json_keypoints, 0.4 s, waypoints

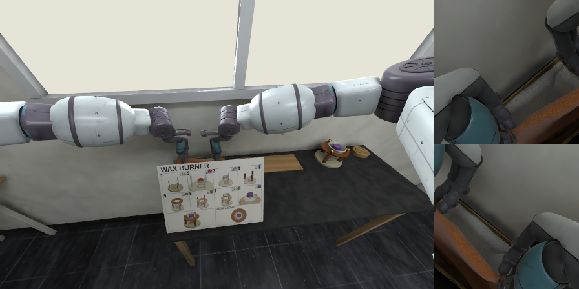R 648 -50 165, -26 -1 -97, 95 18 -26, 0, tips 22 51 151, 29 72 154, 6 69 152. L 660 119 165, -26 0 -97, -96 15 25, 0, tips 23 -50 152, 29 -71 154, 6 -68 153. Base. Head -5 42. Camera 159 -7 694, 74 -6 -67, -9 -100 0
{"right": {"points": [678.5, -49.1, 280.5, 638.0, -51.6, 167.2, 657.0, -48.0, 162.0], "thumb": [22.4, 51.3, 151.4], "index": [29.3, 72.1, 154.1], "middle": [6.3, 69.0, 152.4]}, "left": {"points": [690.2, 118.6, 280.8, 650.0, 120.1, 167.3, 669.1, 117.1, 162.2], "thumb": [22.7, -50.2, 151.9], "index": [29.4, -70.9, 154.0], "middle": [6.1, -68.0, 152.6]}, "base": [0.0, 0.0, 0.000], "head": [-0.087, 0.733]}

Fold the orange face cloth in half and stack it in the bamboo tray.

{"right": {"points": [682.4, -49.3, 267.8, 642.0, -51.8, 154.4, 661.0, -48.2, 149.3], "thumb": [23.6, 69.3, 144.1], "index": [29.0, 56.4, 148.0], "middle": [5.8, 66.4, 151.4]}, "left": {"points": [692.8, 119.2, 267.2, 652.7, 120.7, 153.6, 671.8, 117.7, 148.6], "thumb": [23.8, -69.9, 144.1], "index": [29.5, -56.4, 148.8], "middle": [6.4, -63.8, 150.7]}, "base": [0.1, 0.1, 0.000]}
